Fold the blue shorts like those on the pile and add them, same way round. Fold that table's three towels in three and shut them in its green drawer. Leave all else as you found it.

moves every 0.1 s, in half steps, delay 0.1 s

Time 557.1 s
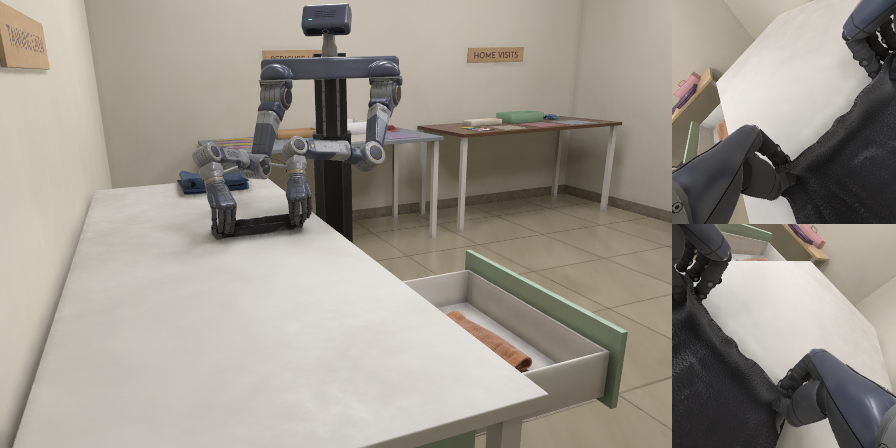C517 R413614632497600505552506415001t516535624i521551626m503551627r487547621l473549609e423583719 L462613648500600505489495599001t516464625i522449626m506448627r487453622l473451609e527576712

R497462507496500499500 L500466508496502501500
R498464509495500497500 L500466508496502499500
R498462509495500497500 L500464508496502499500
R497468507 L500470508
R499476504498500500500 L501478506498500500500
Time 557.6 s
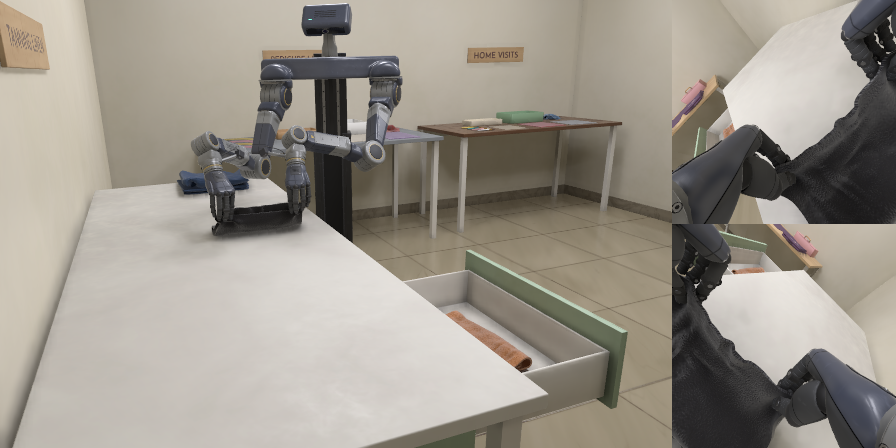C517 R412604634500600501552501414001t516535624i521551626m503551627r487547621l473549609e423583719 L462604650500600502491499600001t516464625i522449626m506448627r487453622l473451609e526575711

hold
R500494502 L502496502
hold
hold
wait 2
R501484506496502499500 L503484506498502498500
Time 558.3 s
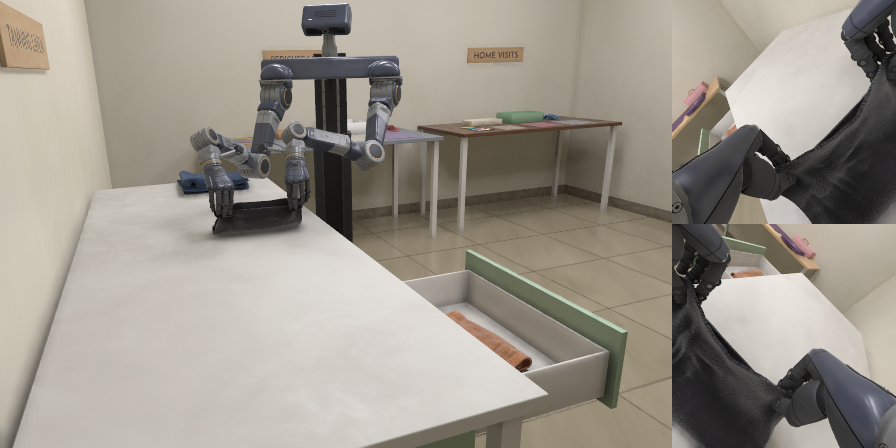C517 R412602634499600501552501414001t516535624i521551626m503551627r487547621l473549609e423583718 L462602650500600501491499600001t516464625i522449626m506448627r487453622l473451609e526575711

R501468508493502497500 L502468510494502499500
R503452514493500497500 L501454516491502498500
R505444517491500498500 L504446520491502498500m499517491
R510450519489502496500 L507450517489502498500
R516460519491502496500 L514462512489502498500
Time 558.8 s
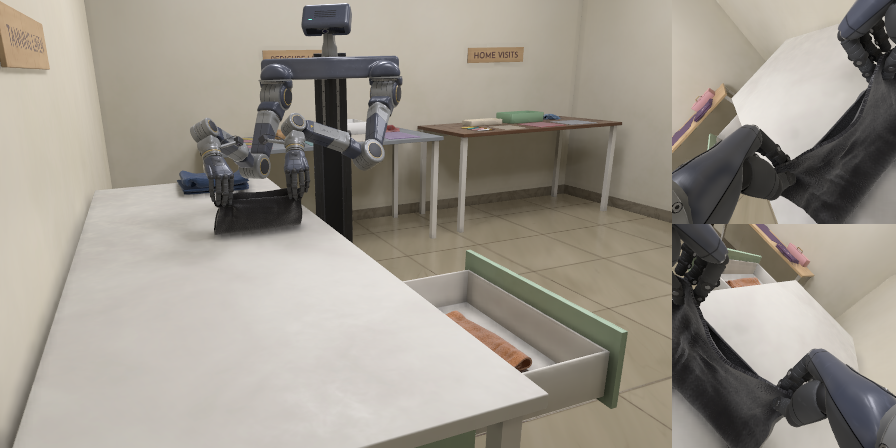C517 R413592636502600494551494414001t516535624i521551626m503551627r487547621l473549609e423583719 L462592653502600494492506600000t515463625i522448626m505448627r487453622l473451609e526574710

R526470521491504498500 L525472512491504498500
R535476524491506498500 L535476514491506498500e530510498
R546480526491506498500 L548480517491506498500
R554484528491506498500 L557484520493506497500
R559486532493506497500 L561488521493506497500
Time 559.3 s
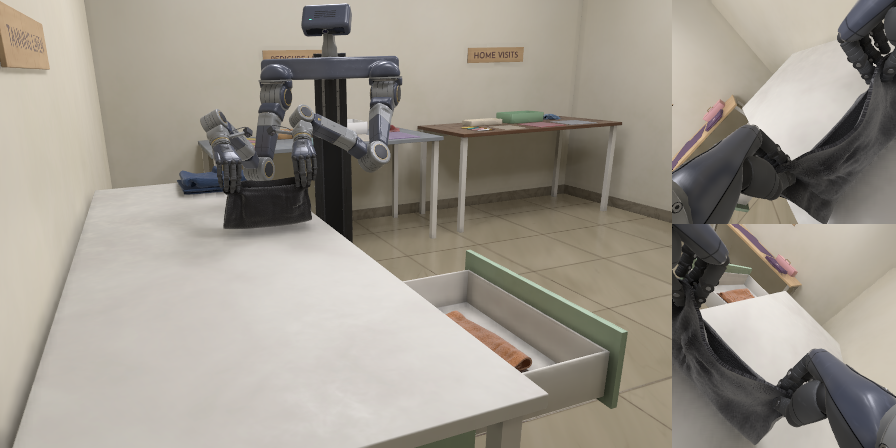C517 R421585642504599485546485413001t516535624i521551626m503552627r487547621l473549609e428589725 L471585656504599485497515599000t516463625i522448626m503449627r487453622l473451609e534578712

R559490532494506499500 L563490521491506498500
R557494530494506499500 L559494519493506497500
R553496531494506499500 L554496518496508499500
R550498529496508499500 L552498517496508499500i497526486
R550500529498510498500 L552500515498508498500
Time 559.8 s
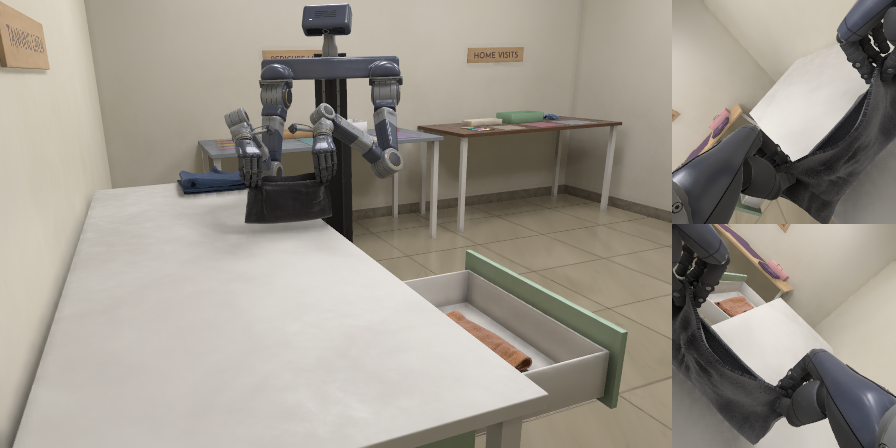C517 R436583650504598478541479411001t515535624i521551626m503552627r487548622l473549609e434594735 L487583660504598479504521598000t516463625i522448626m503449627r487453622l473451609e546586720

R550498529498510498500 L552500515498510498500
R549498531498510500500 L552500515498510500500e538520538
R549500531498508500500 L552500515498510500500e536518540
R550500529498508500500 L552500515500510500500
R551500531500510500500 L552500515500510498500
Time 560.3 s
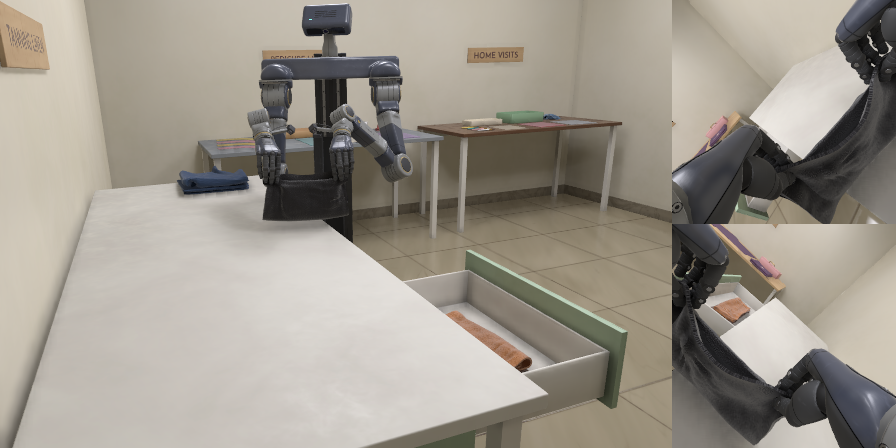C517 R450583658503597476532477408001t515536624i521551626m503552627r487548622l473549609e439597744 L501583664502597477513523597000t516463624i521448626m503449627r487453622l473451609e555591731

R549500531498510500500 L549502513498510498500
R549500531498510500500 L549502513498510500500
R549502531498510498500 L549502513498508500500
R549502531498510498500 L549502513498508500500
R545502532498508500500 L547500511498510498500
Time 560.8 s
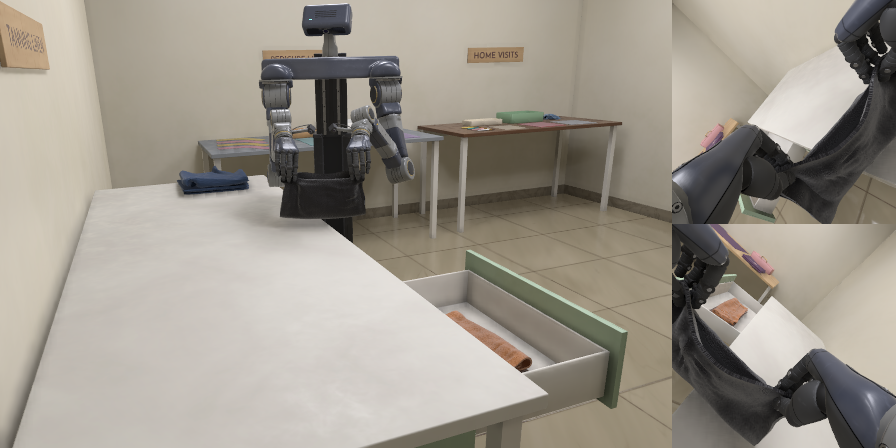C517 R463584666501597474523475406001t515536624i521551626m503552627r487548622l473549609e441599752 L514584667500597475522524595000t516463624i521448626m503449627r487453622l473451609e558596746

R537502525500506500500 L538500509498508498500
R526500519500506500500 L528500507498504500500
R512500510 L515500505
R503500504
R500500502
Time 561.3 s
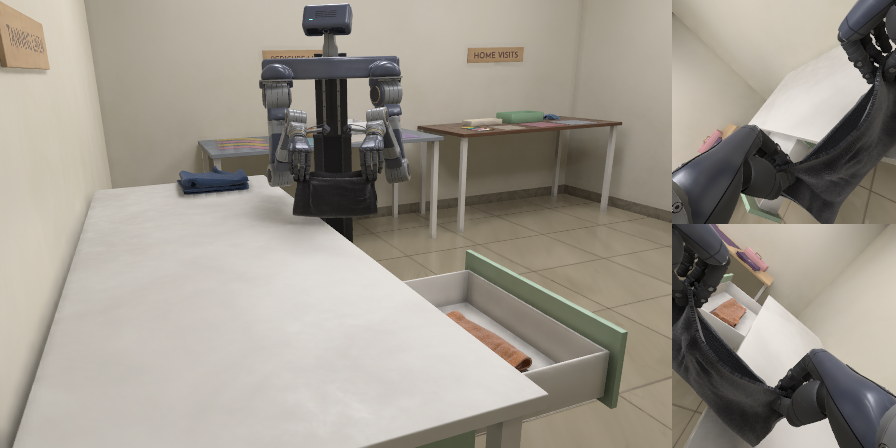C517 R471584670499596474518474405001t515536624i521551626m503552627r487548622l473549609e441599754 L522584669499596474526526593000t516462624i521448626m503449627r487453622l473451609e556598752

hold
L498498502500502500500
hold
R498500502 L500500502
hold
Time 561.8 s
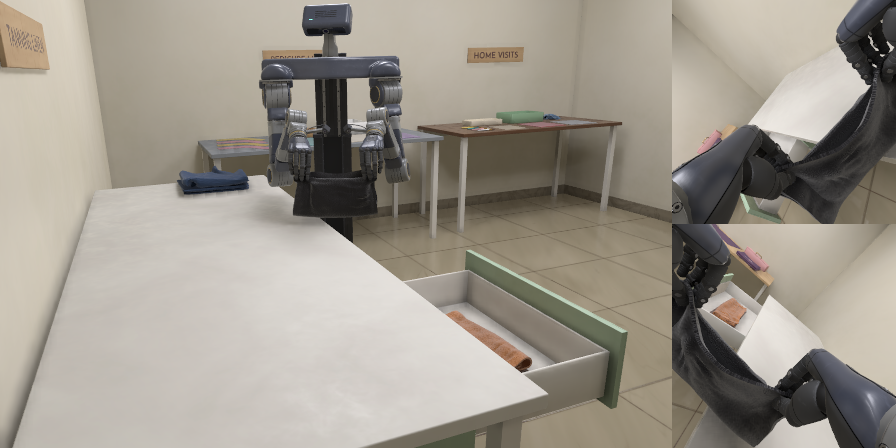C517 R471584670499597474519475405001t515536624i521551626m503552627r487548622l473549609e441599754 L522584669499596474527526593000t516462624i521448626m503449627r487453622l473451609e556598752

hold
hold
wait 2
B501502499
B503506497
B505512493
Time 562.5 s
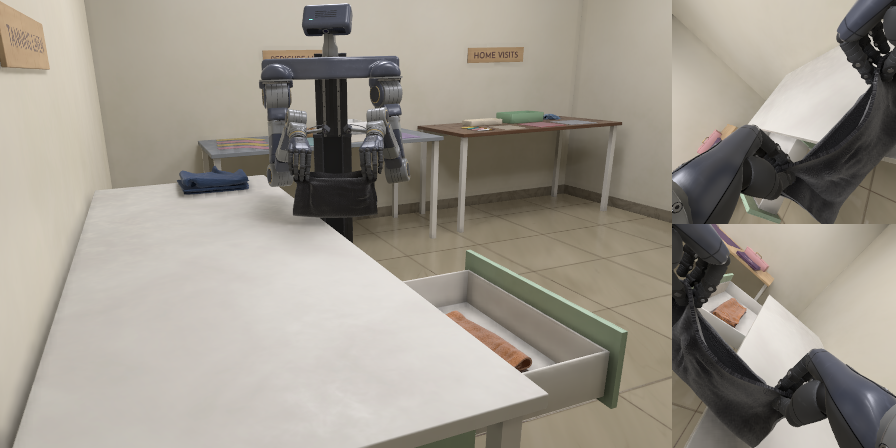C517 R471584670499597474518474405001t515536624i521551626m503552627r487548622l473549609e442599754 L522584668499596474527526593000t516462624i521448626m503449627r487453622l473451609e557598752

B508519489
B512526485
B515533482
B517538479
B519543475
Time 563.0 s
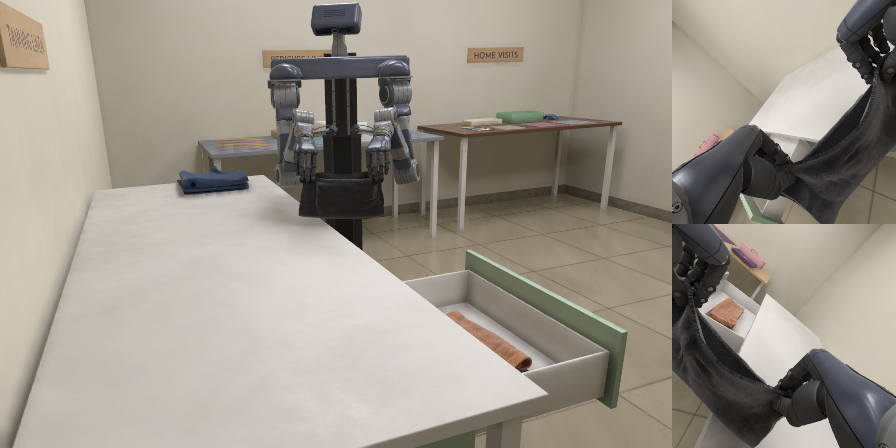C517 R478584666498597474513474404001t515536624i521551626m503552627r487548622l473549609e455599750 L529584661497596474532526591000t516462624i521447626m503449627r487453622l473451609e571598741

R500498502 B521547472
B523551470
B526555469
B528559467
B528561465
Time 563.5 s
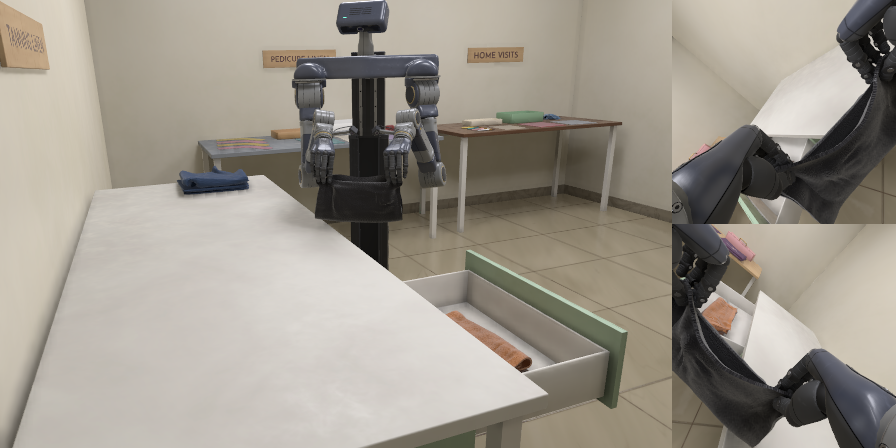C517 R493584655495596474503474403001t515536624i521551626m503552627r487548622l473549609e481599741 L543584645494596474542526587000t516462624i521447626m503449627r487453622l473451609e594598718

B529562464
B530563463
B530564463
B530564463
B530564464
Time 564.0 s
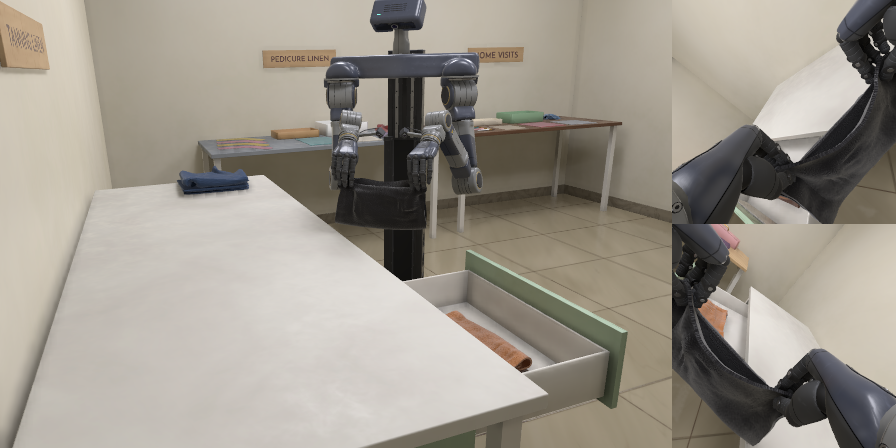C517 R510584639491597475489474404001t515536624i521551626m503552627r487548622l473549609e510599726 L558584622491596475554526580000t516462624i521447626m503449627r487453622l473451609e619598688

B529562464
B527559466
B526556467
B525553469
B523549472
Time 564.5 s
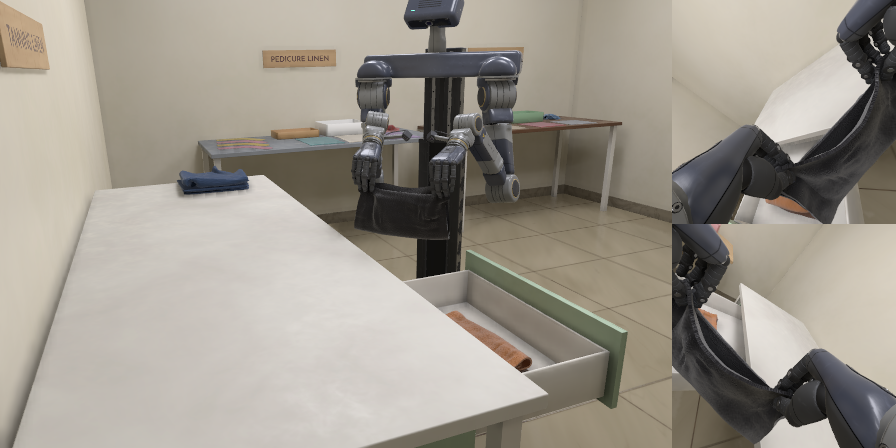C517 R524584622488597477476475406001t514536624i521551626m503552627r487548622l473549609e534599709 L569584598487596477564526572000t516462624i521447626m503449627r487453622l473451609e637598657

L498498501 B520545475
B518540477
B515534480
B512528484
B510522487
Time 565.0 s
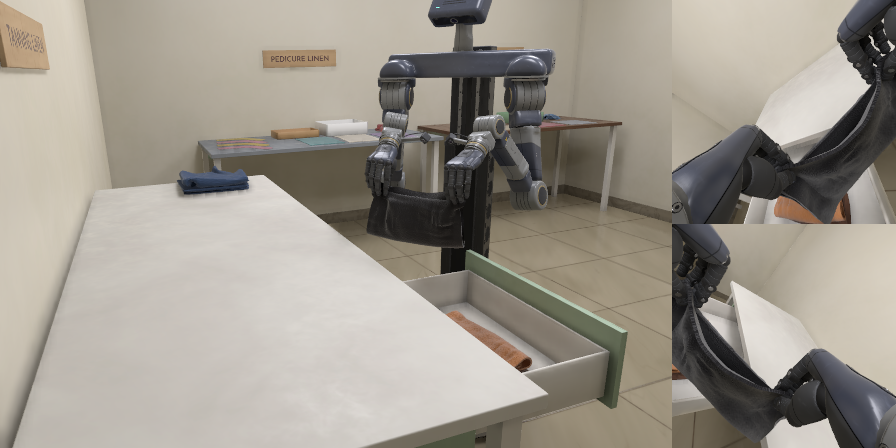C517 R532584609486597478468475409001t514536624i521551626m503552627r487548622l473549609e549599696 L575584582485596478570526567000t516462624i521447626m503449627r487453622l473451609e647598636

B507516491
B504510495
B502505498
B501506496
B502514492
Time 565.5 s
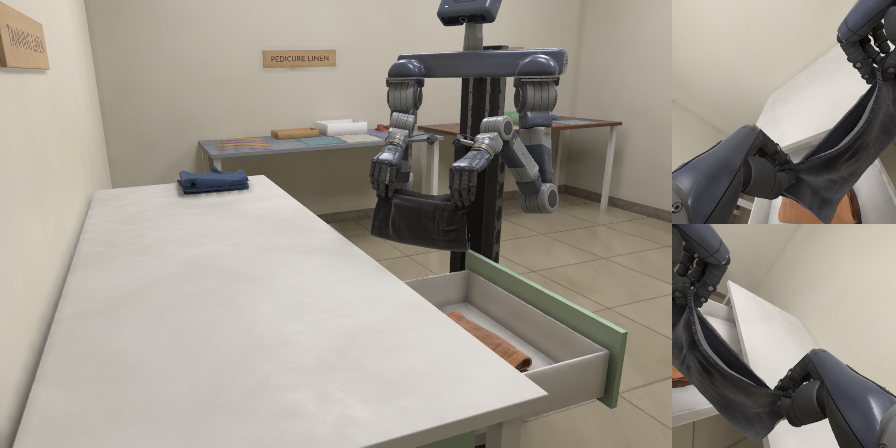C517 R534584606485597478466475410001t514536624i521551626m503552627r487548622l473549609e553599693 L576584577485596478572526565000t516462624i521447626m503449627r487453622l473451609e650598630

B505524486
B507533481
B509541476
B510548472
B511553469
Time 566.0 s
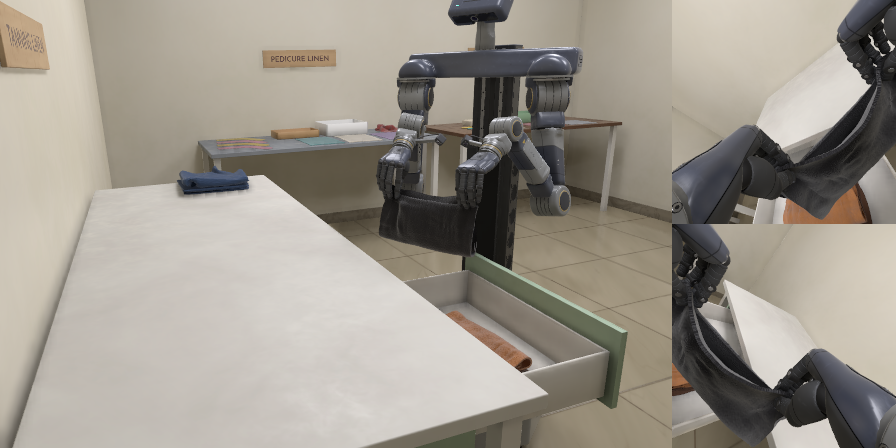C517 R540584600484597479460475412001t514536624i521551626m503552627r487548622l473549609e567599684 L581584568484596479576526560000t516462624i521447626m503450627r487453622l473451609e659598614

B512558466
B514562463
B515565461
B515566461
B515567461
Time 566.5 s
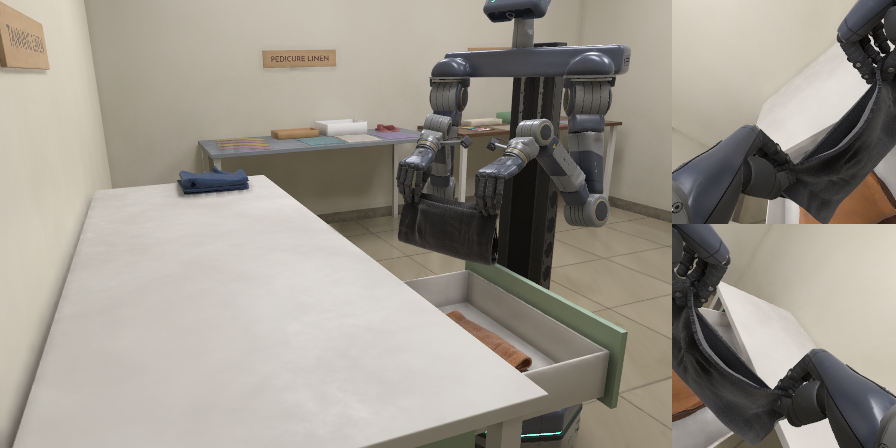C517 R553584586481597482448474419000t514536624i521551626m503552627r487549622l473549609e591599665 L588584549481596482584526549000t517462624i521447626m503450627r487453622l473451609e673598582

B515566461
B514563462
B513560464
B512555467
B511550471
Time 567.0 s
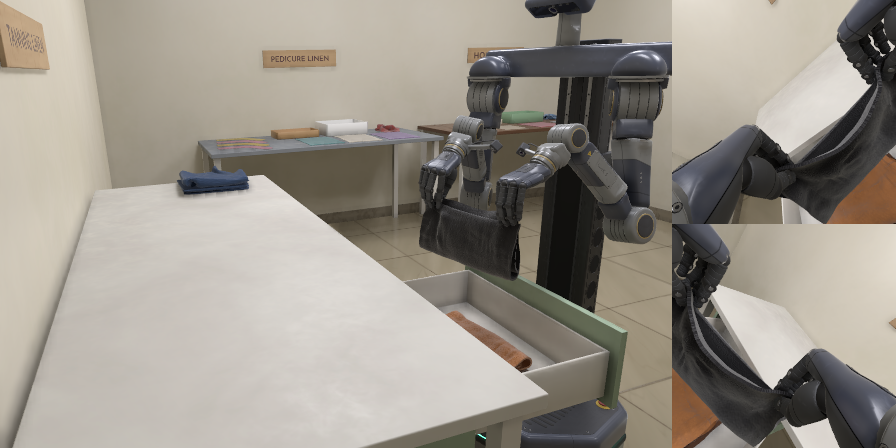C517 R564584570479597485437475427000t514536624i521551626m503552627r487549622l473549609e613599643 L594584528478596485590526536000t517462624i521447626m503450627r487453622l473451609e681598550

B509543475
B508536479
B506528483
B504519488
B502510494
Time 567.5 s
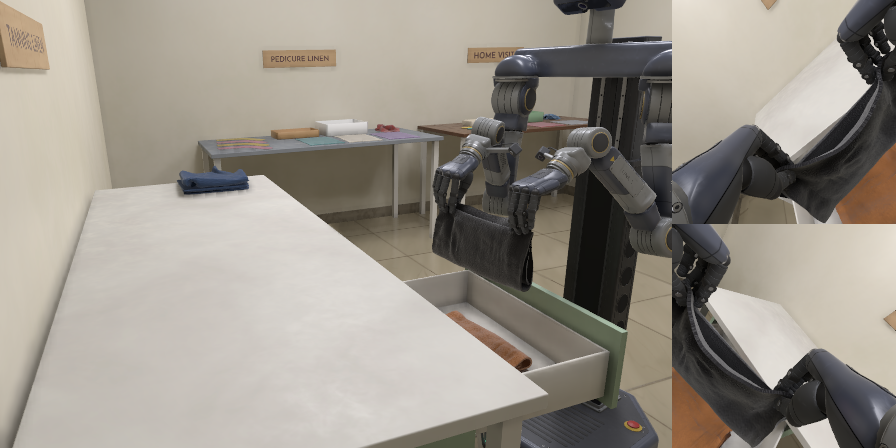C517 R569584559478597487431475432000t513536624i521551626m503552627r487549622l473549609e623599630 L595584515477596487592526528000t517462624i521447626m503450627r487453622l473451609e684598532

hold
hold
hold
hold
hold
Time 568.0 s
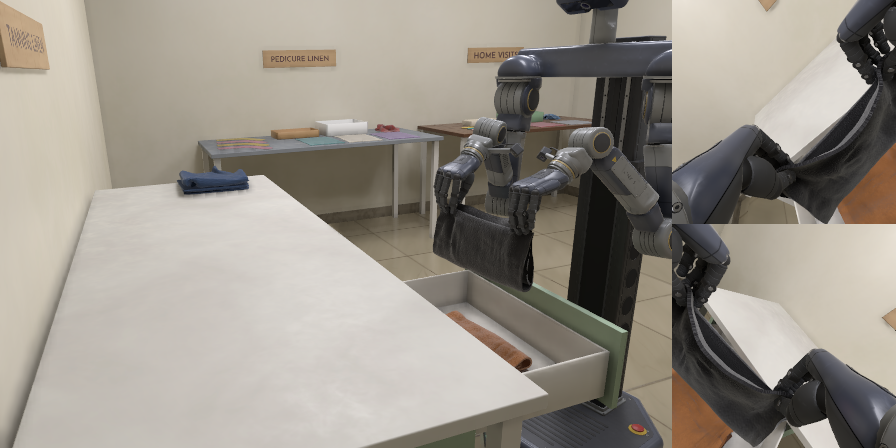C517 R569584559478597486430474433000t513536624i521551626m503552627r487549622l473549609e623599630 L595584515477596487593526528000t517462624i521447626m503450627r487453622l473451609e684598532

hold
hold
L501498503
hold
hold
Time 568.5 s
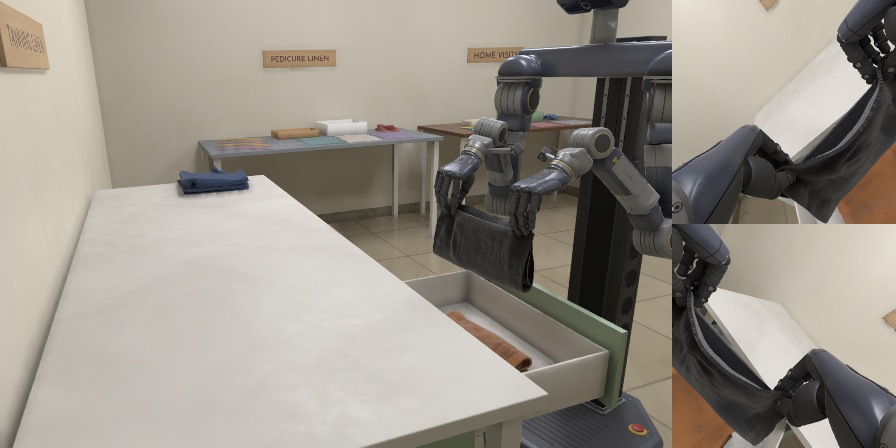C517 R569584559478597487430474433000t513536624i521551626m503552627r487549622l473549609e623599630 L595584515477596487593526528000t517462624i521447626m503450627r487453622l473451609e684598531

R502500501 L502500501
R506506502 L504506502
R509516504501502498500 L506516500501502498500
R516524504502504496500 L509526499502504496500
R518532503502506496500 L509532499502506496500
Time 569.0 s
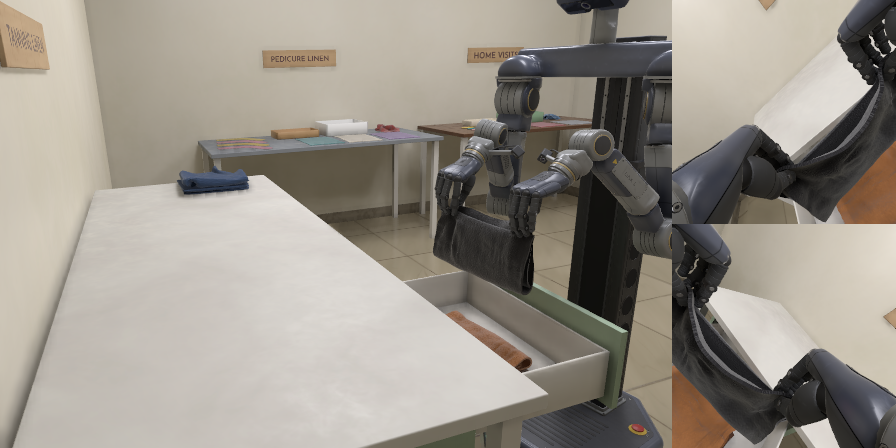C517 R570587559478597487429475434000t513536624i521551626m503552627r487549622l473549609e626599632 L596587515478597487593525527000t517462624i521447626m503450627r487453622l473451609e686598535

R518536503502506496500 L509536499502506496500
R517536505503506497500 L509536499502504496500
R517536505503504497500 L509536499502504496500
R516538502502504496500 L509538499502506496500
R516538504502506496500 L507538499502506494500
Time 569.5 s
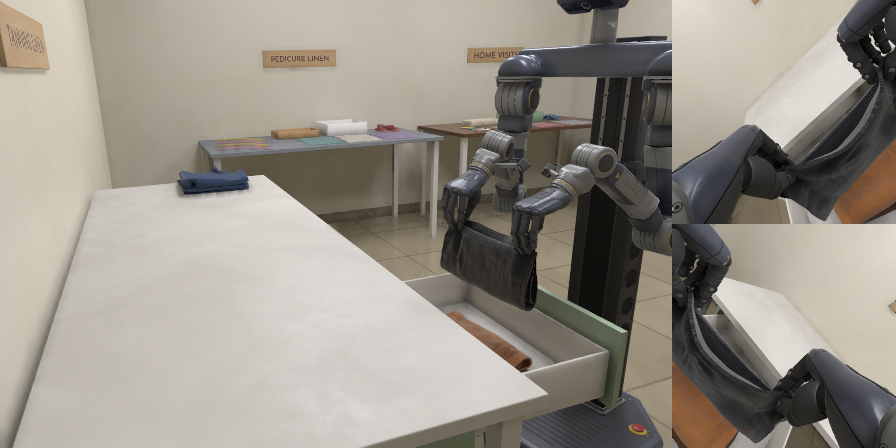C517 R575597560481598490426480436000t513536624i521551626m503552627r487549622l473549609e632599639 L598597515481598490595521523000t517462624i521447626m503450627r487453622l473451609e691599545

R515536506502506496500 L506536500502504494500
R514536503502506494500 L506536500502504496500
R514538503 L506538500502504496500
R513538505502504496500 L506538500502506496500
R513538505504506495500 L506536502502506496500
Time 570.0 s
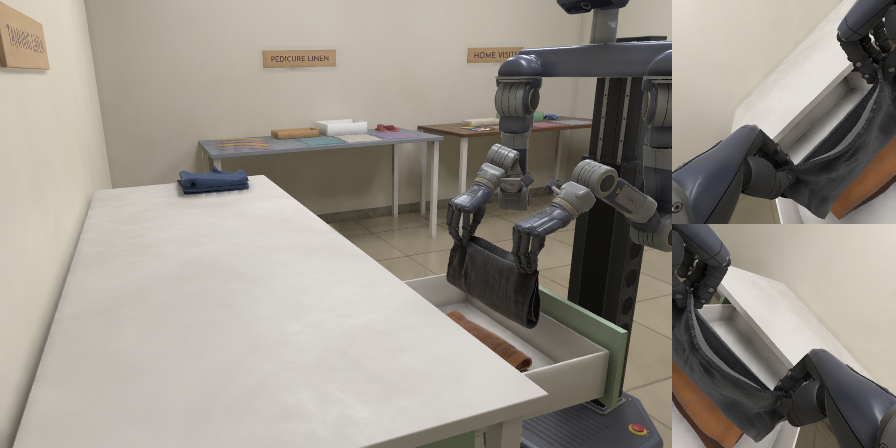C517 R579608561485599493422483440000t513536624i521551626m503552627r487549622l473549609e637598644 L599608515485599493597516519000t517462624i521447626m503450626r487453622l473451609e693599552

R513538505 L504538502502504496500
R513538505502504496500 L504538502502504494500
R510538506502504494500 L506538502502504494500
R511538505502504494500 L504538502502502496500
R509540504502504496500 L504540502502502496500
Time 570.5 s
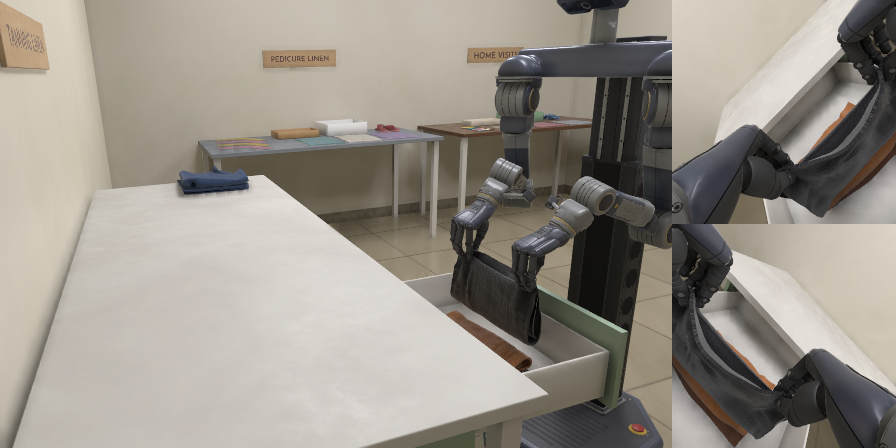C517 R582619562489599496419489443000t513536624i521550626m503552627r487549622l473549609e640597647 L600619515489599496598511515000t517462624i521447626m503450626r487453622l473451609e694598555

R507538503502504496500 L502538501502504496500
R501538503502502496500 L500538500502504496500
R496540500502502496500 L496538498502502496500
R490538498502502496500 L491538496502500496500
R487534495 L485534494
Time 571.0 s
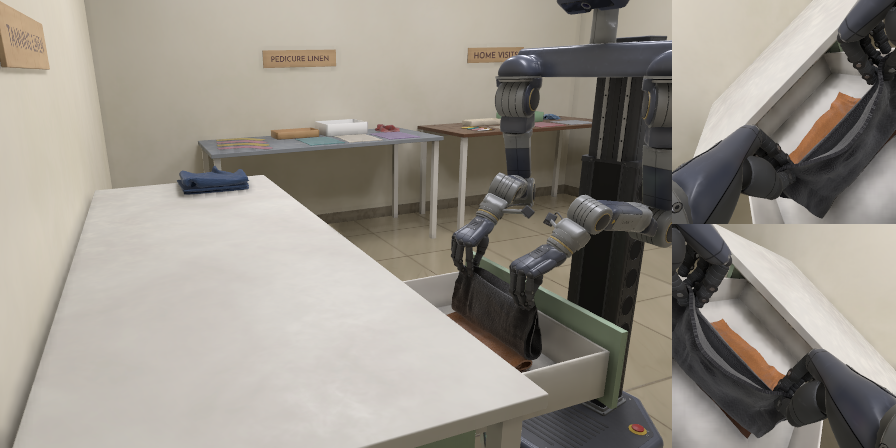C517 R582630562493600498417493445000t513536624i521550626m503552627r487549622l473549609e641597648 L600630515493600498599507513000t517462624i521447626m503450626r487453622l473451609e694598555

R480530492501500498500 L480530492501500498500
R471526491 L473526491501500498500
R468522489501500498500 L470524490501500498500
R470522490 L470522488501500498500
R470522490501500498500 L470522490
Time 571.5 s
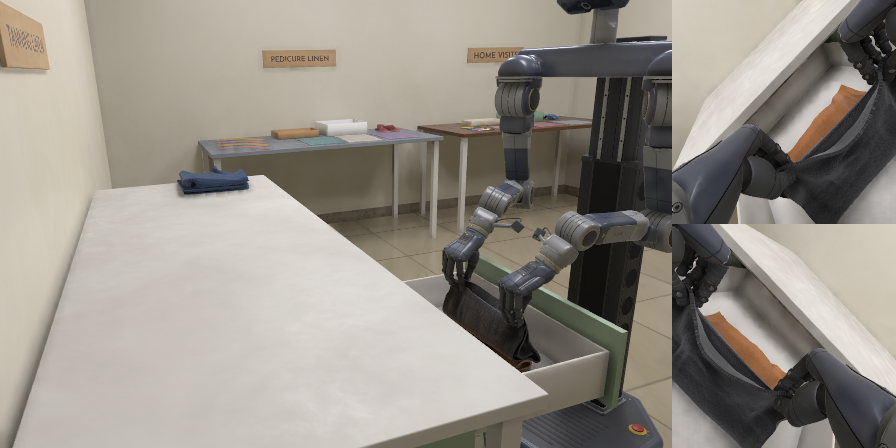C517 R575638560494600498417495445000t513536624i521550626m503552627r487549622l473549609e637598643 L593638512495600498599505514000t517462624i521447626m503450626r487453622l473451609e691599545

R470522490 L470522490501500498500
R470522490501500498500 L470522488
R471524491 L470522490
R470524490501500498500 L470522490500500500500e479492455
R471524491 L471522491501500498500
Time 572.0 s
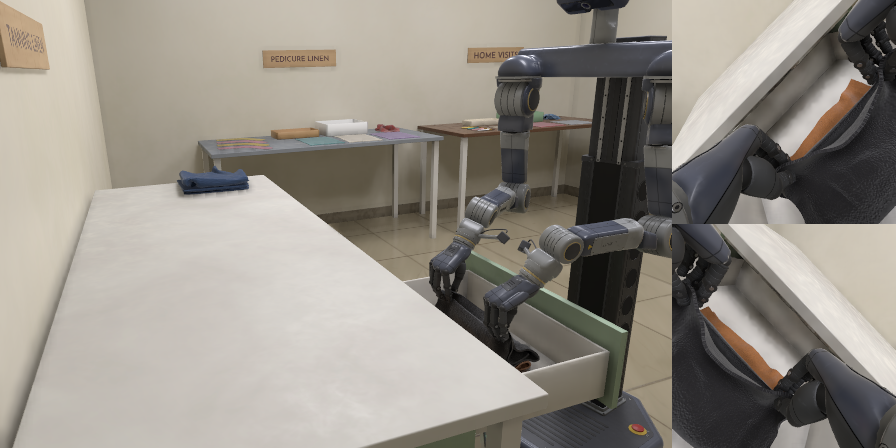C517 R567645557496600499417497445000t513536624i521550626m503552627r487549622l473549609e632599637 L584645509496600499599504513000t517462624i521447626m503450626r487453622l473451609e685598533

R471524491499500497500 L472524489
R471524491 L471526491501502498500
R473526491501500498500 L474526489
R475526492 L475526492501500498500
R481522494501500498500 L481522494
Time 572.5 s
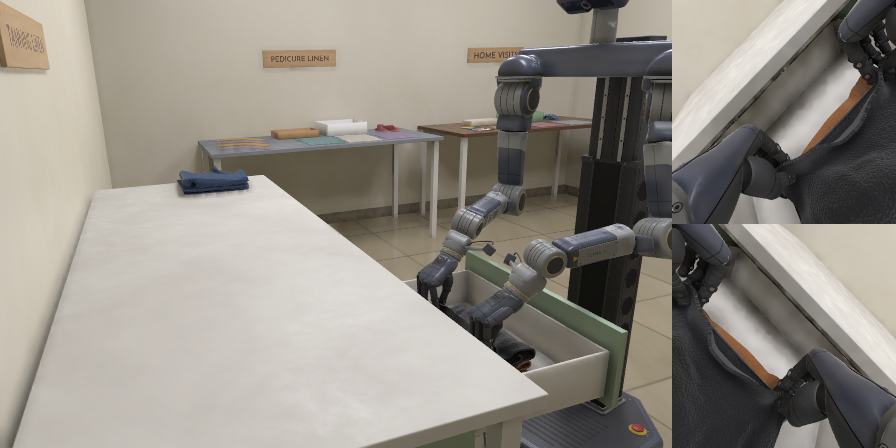C517 R558652554499600500417499445000t513536624i521550626m503552627r487549622l473549609e626599632 L576652506499600500599501513000t517462624i521447626m503450626r487453622l473451609e678595524

R486516497 L487514495501500498500
L494506498
R499500502
hold
R502500501
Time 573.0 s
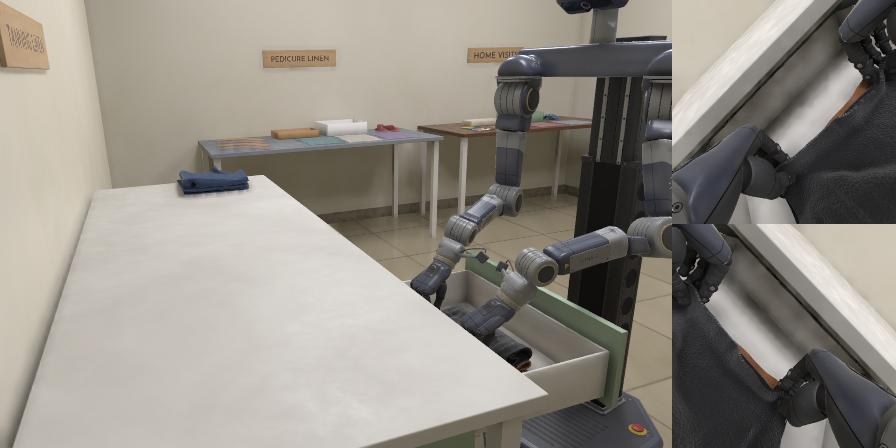C517 R556655553499600500417500445000t513536624i521550626m503552627r487549622l473549609e624599631 L574655505500600500599500513000t517462624i521447626m503450626r487453622l473451609e675594522

L502500501
hold
hold
L501500503
L500500504
hold
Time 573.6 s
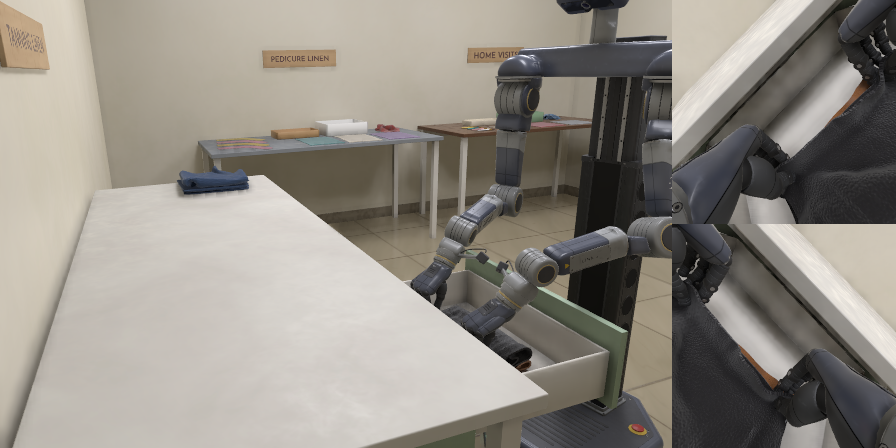C517 R556655553499600500417499445000t513536624i521550626m503552627r487549622l473549609e624599631 L574655505500600500599500513000t517462624i521447626m503450626r487453622l473451609e675594522

L501500503
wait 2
R500500500t507538481i497478489m502487493r500501500l499503500 Lt503463479i498523489m502511493r500497501l499498500
R498500499t504517493i499497497m501503497r500512501l496512502 L497498501t500484492i499504497m501495498r500492500l497489502
R496498498t502491500i500519501m501515500r500522500l497524501 L496498500t498511499i500483499m499482500r499476501l498477501
R496498498t502480500i499523500m500523498r501522500l501523500 L496498500t497522500i500478499m498471501r499472501l500475500
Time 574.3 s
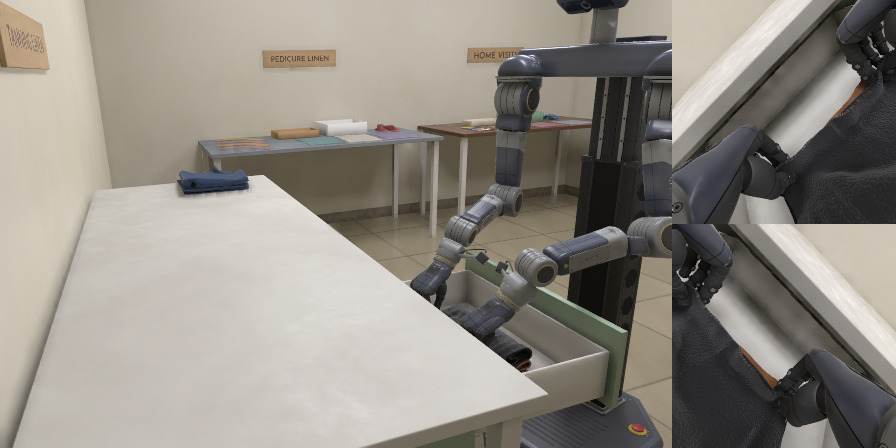C517 R556655552499600500417500445003t513537623i522554626m504556627r486555623l470556611e624599630 L573655505500600500599500513001t518461624i521444627m506446626r487448622l471445610e675594522

R496498498t502475501i499521499m500520498r501514499l502517499 L497498501t497527501i500477498m498476499r500480500
R496498498t500483501i499514499r501510499l501510499 L497498501t499517501i500487499m500487498r501490499l501491499
R496498498t500495500i500506499m500505500l501506499 L496498500t500506501i500496500m500498499l501495499
R498500499i500501500m500500501 Lt500499500r500498499
R498500499t500502500 L498498499
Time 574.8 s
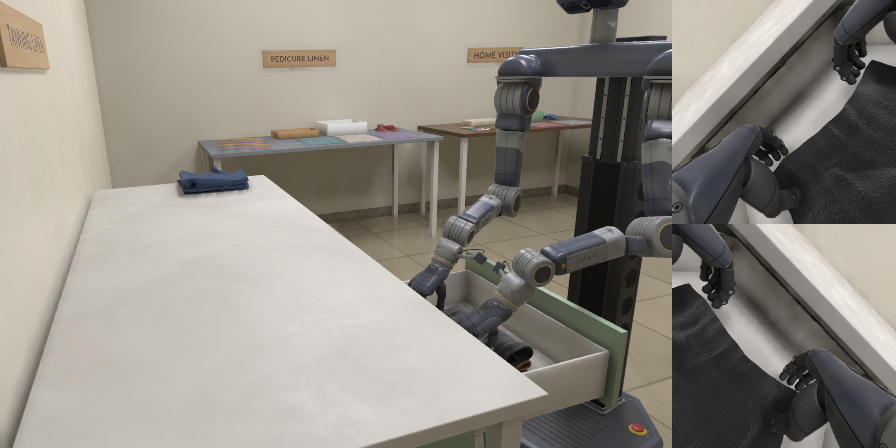C517 R554655552499600500417500445048t515515624i521578625m504578625r488577622l472579610e623599630 L572655505500600500599500513049t515485625i521421625m504421625r488423622l472422609e674593521

R499498497m500499500 L496500500i500501500m500501500
R497498497 L496500500
L497498501
R498498499 L497498501
R496498498 L497498501
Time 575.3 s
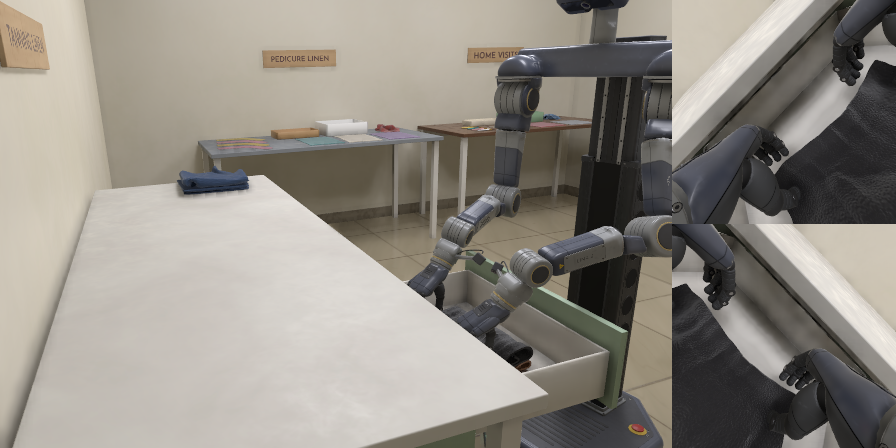C517 R554655551499600500417500445046t515516624i521577626m504577625r488578622l472580609e622599629 L571655505500600501599500513046t515483624i521422625m504422625r487422621l472420609e673593520

L498498499
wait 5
L502498501
hold
hold
R503484503499500502500 L504482500498500504500
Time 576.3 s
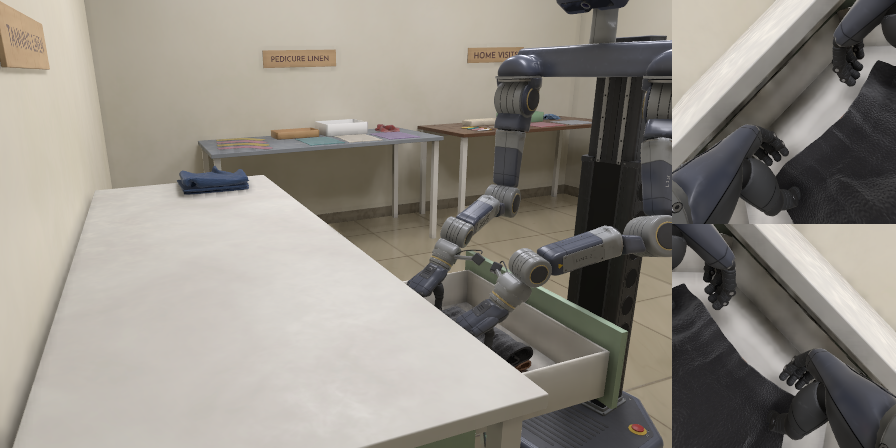C517 R553655551499600500417500445046t515516624i521577626m504577625r488578622l472580609e622598629 L570655505500600500599500513046t515483624i521422625m504422625r487422621l472420609e672593520

R505464509498500506500 L507462499495498507500
R512446513496500509500 L515444500494498509500
R519436516495500511500 L525434502495500511500
R528434520495500511500 L535432504495500511500
R538436524495500511500 L543434507495500511500
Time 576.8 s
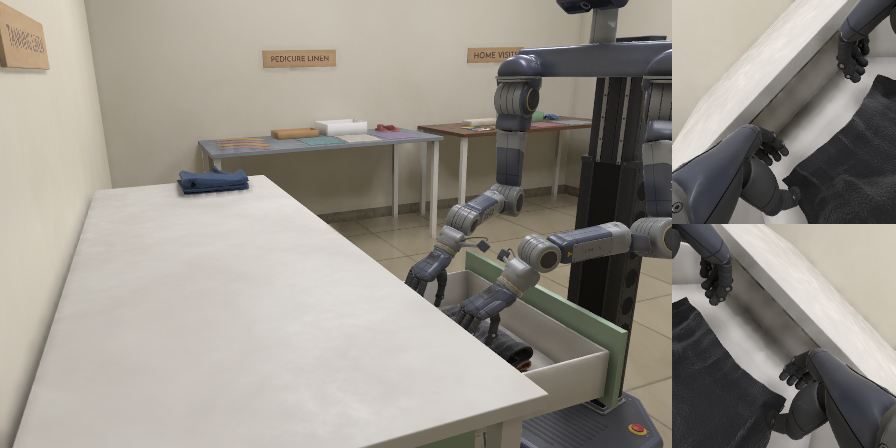C517 R556643553492600497417492445046t515516624i521577626m504577625r488578622l472580609e629599634 L574642504492600497599509514046t515483624i521423625m504422625r487422621l472420609e681596527

R541438526495500511500 L549438507495500511500
R541440527495500511500 L551444508497500512500
R537442530494498509500 L549448507498500510500
R531442534493498506500 L547450506499500508500
R527442539493498506500 L548452504501502507500
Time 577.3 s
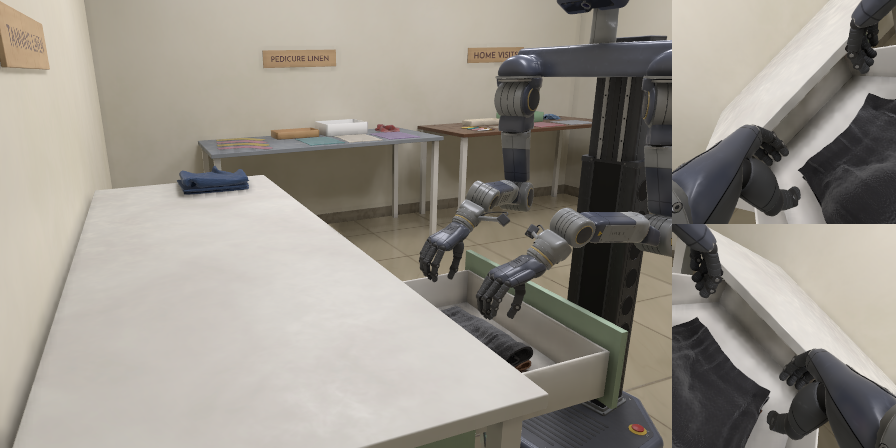C517 R566626561483598492419481445046t515516624i521577626m504577625r488578622l472580609e640597644 L587626506481598493597520513046t515483624i521423625m504422625r487422621l472420609e690599544

R526442543493498506500 L549454503501502507500
R522444546494498504500 L549456503501500507500
R520444551496498505500 L550460503501500507500
R519446555495496507500 L551462501501500507500
R517448554493496506500 L549466501501500507500
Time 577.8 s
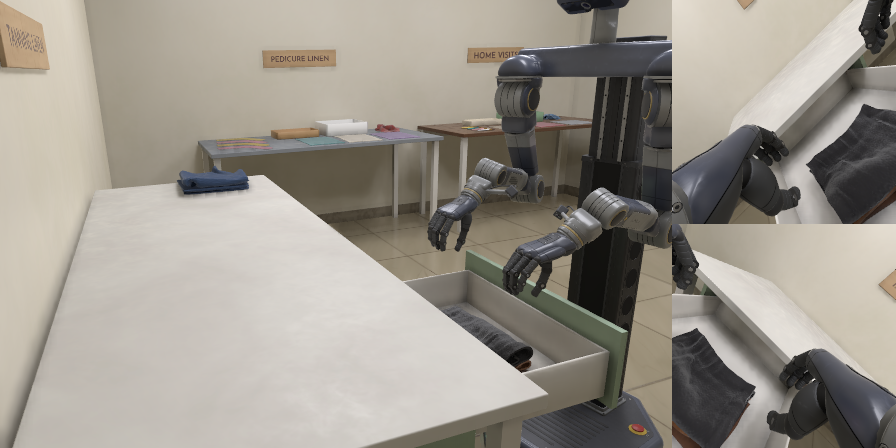C517 R572610573478596486421473445046t515516624i521577626m504577625r488578622l472580609e652593654 L600614507474596494596527513046t515483624i521423625m504422625r487422621l472420609e693598559

R512458546494498504500 L540474501501500507500
R508470533 L530484499502500505500
R503484519 L515492500
R502496505500500500500
hold
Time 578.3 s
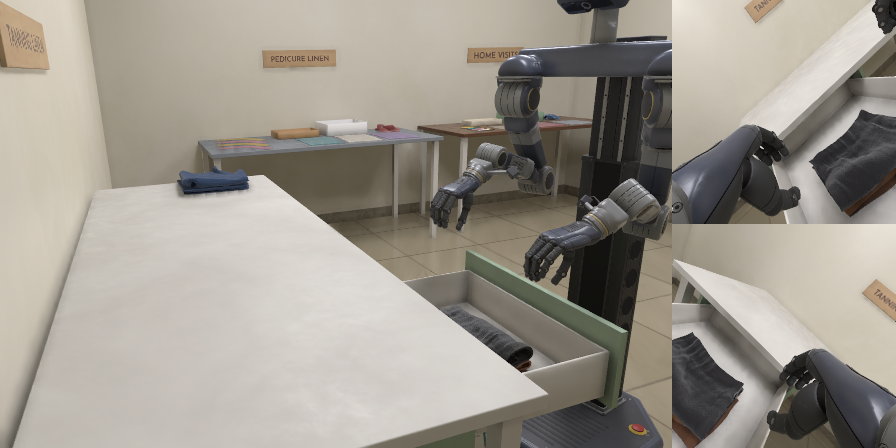C517 R574602582475595482423470445046t515516624i521577626m504577625r488578622l472580609e657589658 L608609507469595496594531513046t515483624i521423625m504422625r487422621l472420609e693597564

hold
B500499501
B500496505
B501489513
L501498503 B503481523
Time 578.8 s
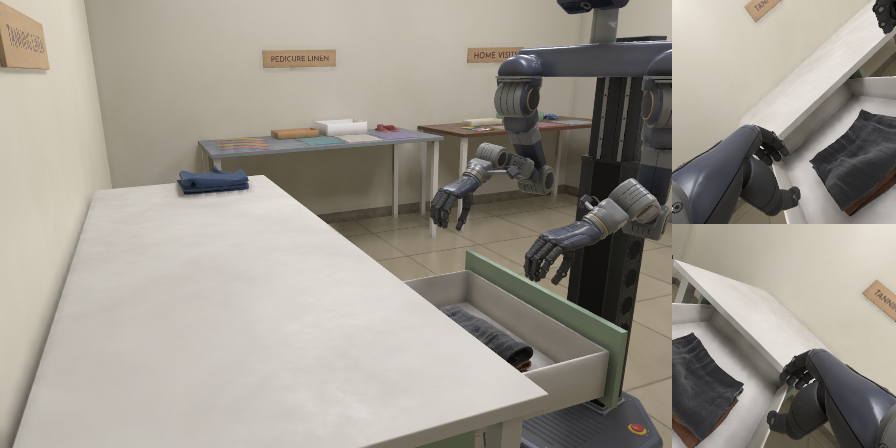C517 R574602582475595482423469444046t515516624i521577626m504577625r488578622l472580609e655589660 L608609507470595496594531514046t515483624i521423625m504422625r487422621l472420609e693597566

B505473533
B506467542
B507460550
B508455557
B509450563
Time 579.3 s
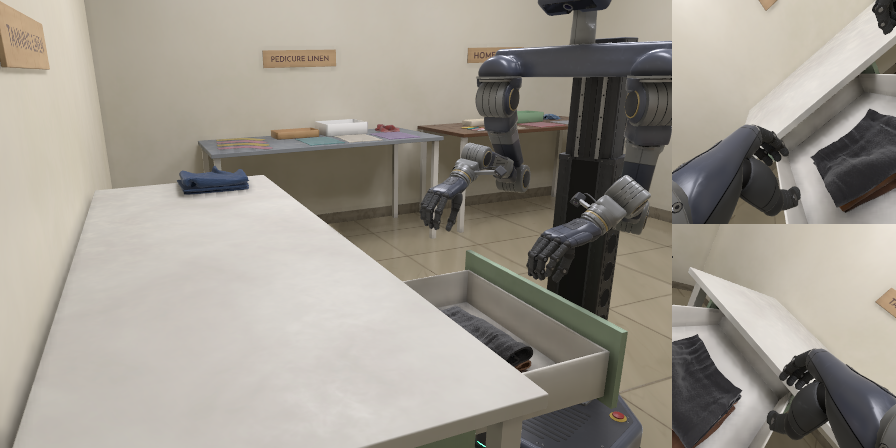C517 R565602579478595478433469433046t515516624i521577626m504577625r488578622l472580609e631589669 L610609510471595491591531529046t515483624i521423625m504422625r487422621l472420609e684597583

B510446569
B511442573
B512439577
B512437579
B513437580
